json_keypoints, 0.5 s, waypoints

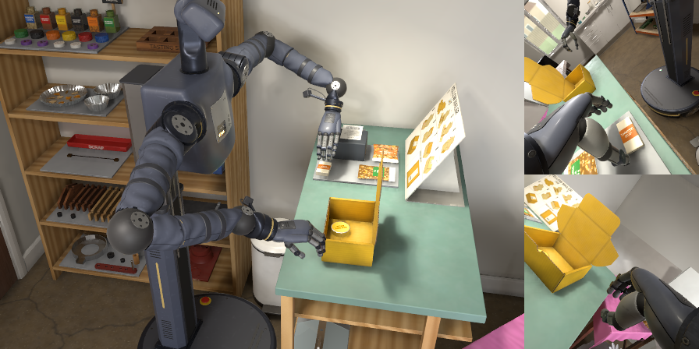R 429 -222 982, 38 17 -91, 82 38 42, 30, tips 15 24 124, 21 69 125, 4 69 125, -13 70 121, -27 71 109. L 351 387 937, 0 -1 -100, 1 100 -1, 91, tips 15 6 124, 21 -100 125, 4 -100 125, -13 -100 122, -28 -100 105. Base. Camera 648 -1350 1951, -25 81 -54, 96 28 -2
{"right": {"points": [382.7, -242.5, 1091.1, 407.9, -231.1, 971.7, 449.2, -212.1, 992.8], "thumb": [15.1, 24.3, 124.4], "index": [20.9, 69.5, 125.3], "middle": [4.0, 69.4, 125.0], "ring": [-12.7, 69.8, 121.4], "little": [-27.5, 71.5, 109.2]}, "left": {"points": [351.6, 388.5, 1057.1, 352.1, 442.6, 936.5, 350.8, 331.9, 937.7], "thumb": [14.6, 6.0, 124.2], "index": [21.5, -99.8, 125.3], "middle": [3.9, -99.5, 125.4], "ring": [-12.6, -100.4, 121.9], "little": [-28.0, -99.8, 104.8]}, "base": [0.0, 0.0, 0.000]}

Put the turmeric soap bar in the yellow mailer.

{"right": {"points": [382.6, -242.3, 1091.1, 407.8, -230.9, 971.7, 449.0, -211.9, 992.7], "thumb": [14.8, 23.5, 124.5], "index": [20.9, 69.3, 125.2], "little": [-27.6, 71.1, 108.9]}, "left": {"points": [351.1, 386.3, 983.6, 350.6, 440.0, 862.9, 350.7, 329.5, 864.3], "thumb": [14.7, 5.9, 124.2], "middle": [3.9, -100.1, 125.3], "ring": [-12.6, -100.6, 121.9], "little": [-27.4, -100.1, 105.2]}}
